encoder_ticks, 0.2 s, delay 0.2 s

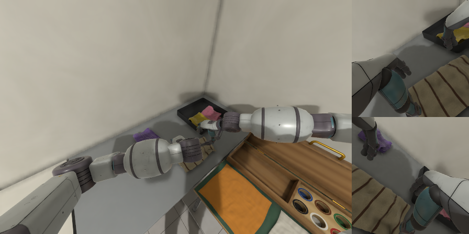R joints 93 69 -106 117 42 -39 41, 612 -298 893, 5 -9 -99, 89 46 1, 92, tips 21 2 153, 30 114 154, 6 114 154. L joints 66 18 -84 117 16 -109 107, 524 -115 893, 4 -8 -100, -93 -35 -1, 92, tips 21 -2 153, 30 -114 155, 6 -114 155. Torso joints 531. Base. Head -10 42. Camera 157 -15 1514, 73 -13 -67, -17 -98 0
3104,2837,843,3378,2526,1607,2516,92,21,2,153,30,114,154,6,114,154,2802,2248,1093,3378,2227,809,3261,92,21,-2,153,30,-114,155,6,-114,155,531,0,0,2048,1934,2527

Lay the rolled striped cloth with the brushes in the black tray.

3090,2833,844,3370,2510,1621,2527,91,21,3,153,30,114,154,6,114,154,2796,2255,1084,3375,2213,830,3276,92,21,-2,153,30,-113,155,6,-115,155,531,0,0,2048,1933,2527
